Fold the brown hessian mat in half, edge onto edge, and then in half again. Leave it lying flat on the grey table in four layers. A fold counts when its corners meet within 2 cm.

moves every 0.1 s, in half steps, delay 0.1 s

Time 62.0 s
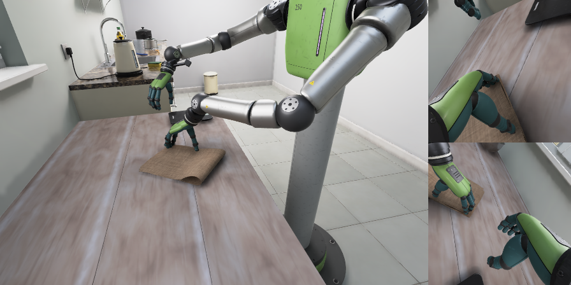C529 R440583500500600500446500416067t515506624i521587625m504588625r488588622l472590609e511527580 L465613457500600500591500459096t515512623i520394624m504393625r488393622l472397603e551556392

L502478499
L500456500
L500434500e485476479
L499420498e483470478
L500414500500500500500e482470483
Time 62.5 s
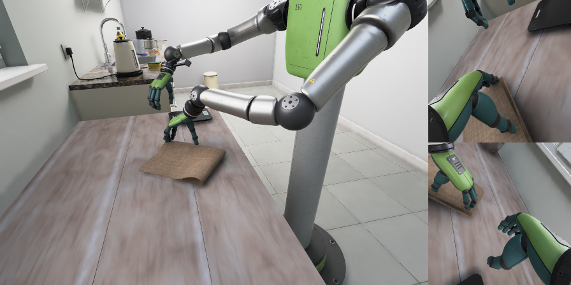C529 R440583500500600500446500416067t515506624i521587625m504588625r488588622l472590609e511527580 L465602457500600500591500459096t515512623i521396625m504393625r488393622l472397603e548552388

L500418500e483470486
L500430500
L498446501
L500464500
L500482500
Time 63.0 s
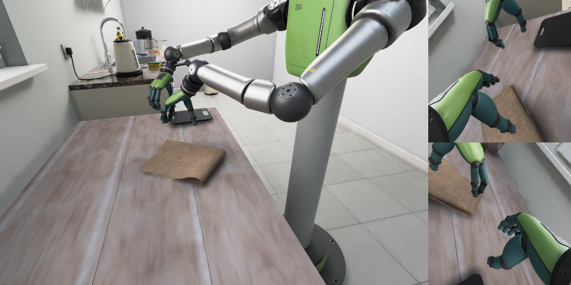C529 R440583500500600500446500416067t515506624i521587625m504588625r488588622l472590609e511527580 L465583457500600500591500459096t515512623i521396625m504393625r488393622l472397603e545546385

hold
hold
hold
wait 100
L499512496
L495526491
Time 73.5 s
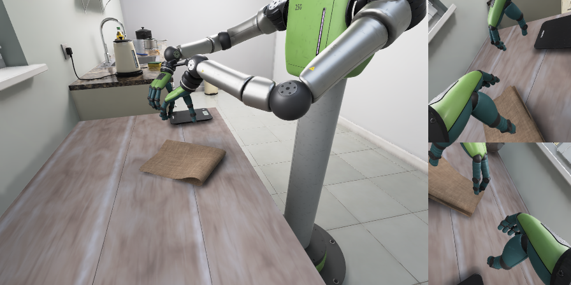C529 R440583500500600500446500416067t515506624i521587625m504588625r488588622l472590609e511527580 L465582457500600500591500459096t515512623i521396625m504393625r488393622l472397603e545546385

L493544483
L492560480
L490574476
L488578474
L491572478
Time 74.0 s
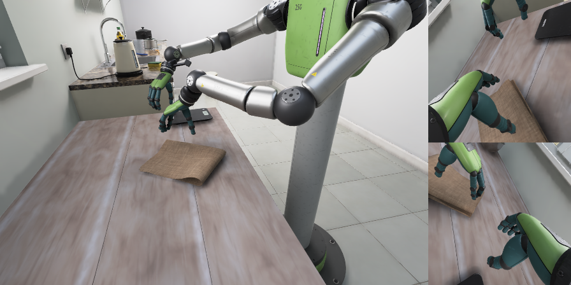C529 R440583500500600500446500416067t515506624i521587625m504588625r488588622l472590609e511527580 L462597451500600500591500459096t515512623i521396625m504393625r488393622l472397603e549551386

L496560487
L499546498e504510507
L502534508
L505518515
L510508518
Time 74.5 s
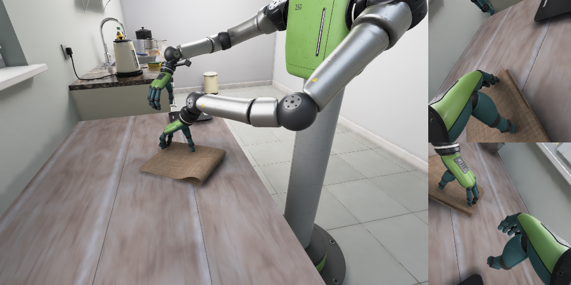C529 R440583500500600500446500416067t515506624i521587625m504588625r488588622l472590609e511527580 L462611450500600500591500459096t515512623i521396625m504393625r488393622l472397603e550554388

L508502519
L507502517
L505502511
hold
hold
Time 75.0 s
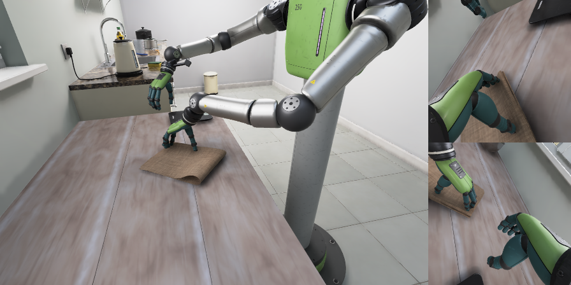C529 R440583500500600500446500416067t515506624i521587625m504588625r488588622l472590609e511527580 L464612454500600500591500460096t515512623i521396625m504393625r488393622l472397603e551555390

hold
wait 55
R503502495 L500486500
R505504488 L497472499
R515510474500496500500 L490462486499500498500
R527516458500494500500 L480460470499500496500
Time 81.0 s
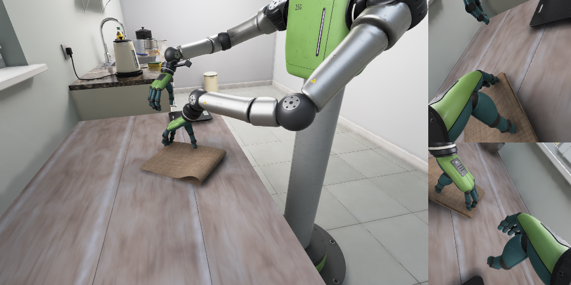C529 R441584497500600500447500415067t515506624i521587625m504588625r488588622l472590609e511528579 L463607453501600500591499459096t515512623i521396625m504393625r488393622l472397603e550553388

R539524442500492500500e488514481 L466474450498500494500
R546528431500490500500 L455494436496500493500
R546528427500488500500 L449502430496500493500
R549532428500488500500 L451504431496500493500
R540534433500490500500 L458508440498500492500
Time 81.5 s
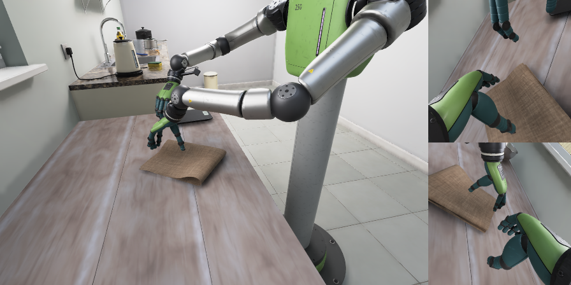C529 R453592479500600500456500410067t515506624i521587625m504588625r488588622l472590609e508534572 L452604436507600497591492460096t515512623i521396625m504393625r488393622l472397603e544546387

R528538441500492500500 L464512452498500494500
R512542452 L475518466
R501542462500498500500 L486520481
R497536471 L492520488
R498526480 L495516491
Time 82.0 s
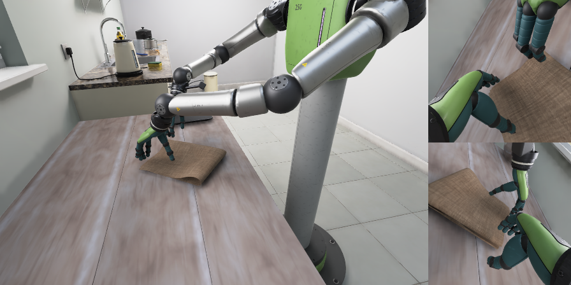C529 R457602466500600500460500409067t515506624i521587625m504588625r488588622l472590609e506542562 L446609428510599496591489460096t515512623i521396625m504393625r488393622l472397603e541543392

R497514490
R499504496 L500502500
hold
hold
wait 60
R500510500 L500506500
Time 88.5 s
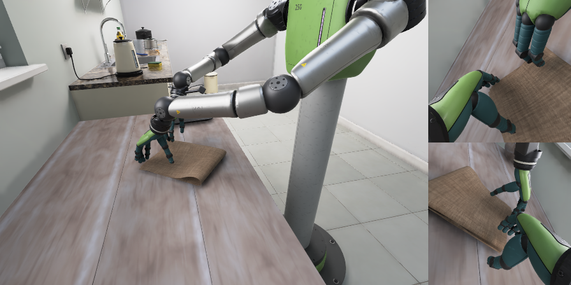C529 R456604465500600500459500409067t515506624i521587625m504588625r488588622l472590609e505544561 L445610427510599496591490460096t515512623i521396625m504393625r488393622l472397603e541543392

R500520500 L500510500
R500528500 L500514500
R500530500 L500512500
R500528500 L500508500
R502524499
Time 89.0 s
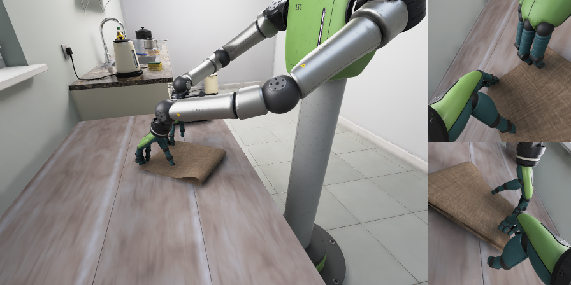C529 R456610465500600500459500409067t515506624i521587625m504588625r488588622l472590609e506546559 L445612427510599496591490460096t515512623i521396625m504393625r488393622l472397603e541544394

R500520500
R500518500 L500502500
hold
R500504500
R500504500
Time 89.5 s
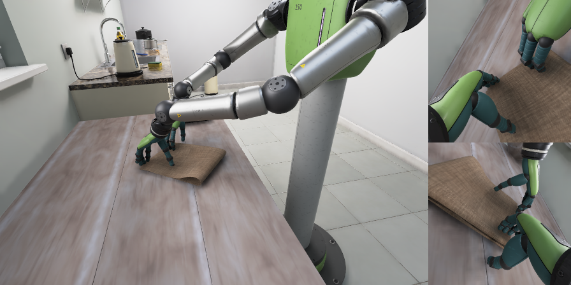C529 R456614465499600500460499409066t515506624i521587625m504587625r488588622l472590609e507547559 L445612427509599496591490460096t515512623i521396625m504394625r488393622l472397603e541544394

Ri501501500
hold
hold
Rm499500501 Lm500500501
hold
hold
Ri500502500
Rm500501501
Ri499500500
hold
Ri500499500
Rm500502500 Lm500499499
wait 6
Rm500502500
Rm500502501 Lm500500501
hold
Rm500502501
Rm500503501
hold
hold
hold
Rm500503500
hold
hold
hold
hold
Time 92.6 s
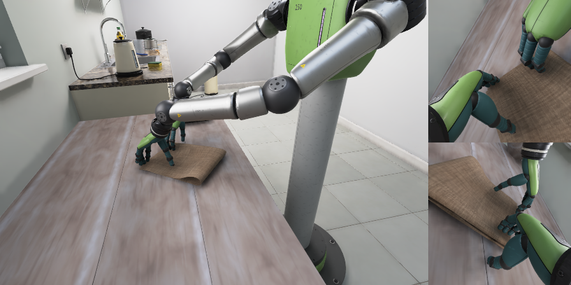C529 R456614465499600500459499409067t515506624i521588625m504588625r488588622l472590609e507548559 L445613427509600496591490460096t515512623i521396625m504394625r488393622l472397603e541544394

Lm500499499
hold
L500504500
L500506500
R501502502
R502502506
R505504511i499499500m500502501 Li500498499m500499501
R507504515
R507504515m500499501 Li500497499
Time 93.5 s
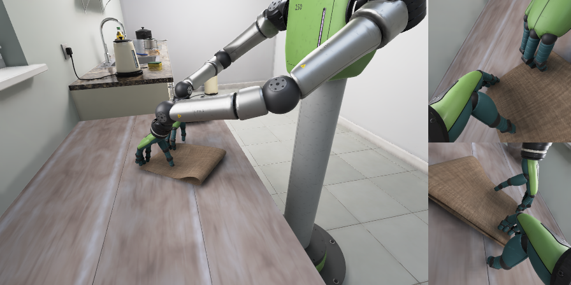C529 R457614467499600500460499409069t515506624i521588625m504592626r488588622l472590609e508547560 L445613427509600496591491459096t515512623i521397625m504394625r488393622l472397603e541544394

R505504511i500499500m500497500
R505504509m500495500
R502504506i501499500m500494500 Li500499500
Rm500494500
Rm500494500
Rm500494499
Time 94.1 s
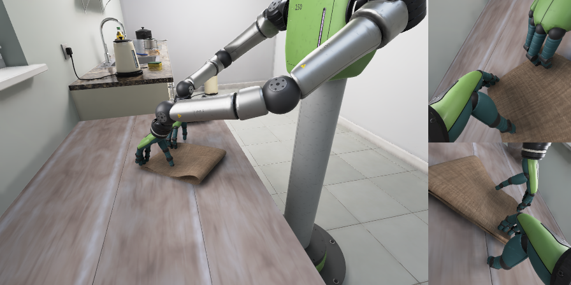C529 R458614468499600500460499409067t515506624i521587625m504590626r488588622l472590609e508547562 L445613427509600496591491459096t515512623i521394624m504394625r488393622l472397603e541545394

Rm500494499
Rm500494499
Rm500496500
Lm500498500
hold
Rm500498500
Ri500500501m500499501
Lm500498501
Rm500499501
Rm500500501
Ri500500499
Rm500501500
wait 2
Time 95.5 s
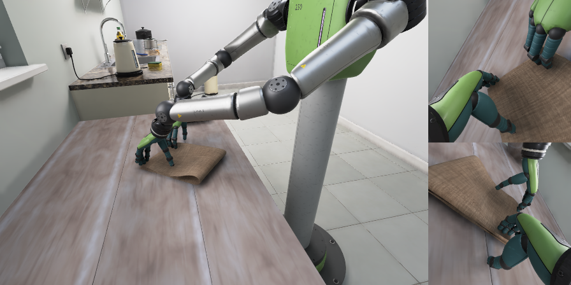C529 R458614468499600500459500409066t515506624i521588625m504586625r488588622l472590609e508547562 L445613427508600496591491459096t515512623i521394624m504394625r488393622l472397603e541545394

Rm500501500 Lm499498499
hold
Rm500502500
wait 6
Ri500499501m500502501
hold
Rm500503501
Ri499498500 Lm500499501
hold
hold
Ri500499500
hold
hold
L501498497
Ri500499499 L501484497
L498462494
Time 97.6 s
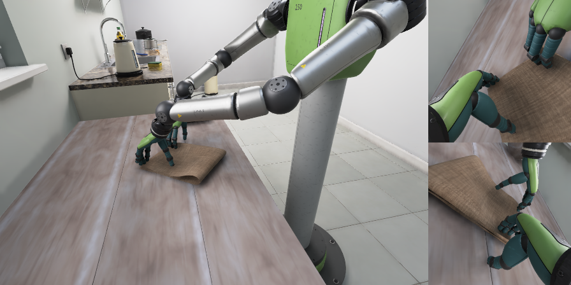C529 R458614468499600500459500409066t515506624i521587626m504587625r488588622l472590609e508547562 L445611427509600496591490460096t515512623i521394624m504392626r488393622l472397603e541544393

L498444488m500501499e497476470
R500494500i501500500m499503500 L499438469
R500480500i500501500 L499440442
R500462500 L499442423
R500450500m501499499 L500442418
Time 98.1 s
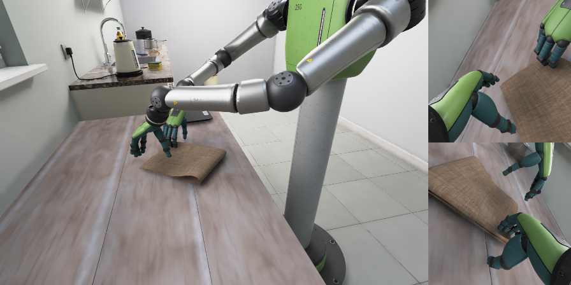C529 R458611468500600500459500409067t515506624i521587625m503590626r488588622l472590609e508545563 L445597417509599496591490460096t515512623i521394624m504393625r488393622l472397603e542538381

R503442510m501498500 L499444423
R506438525 L498448427
R510438547e507452550 L499460442
R514440567m500499500 L500472458
R517448574 L499484477
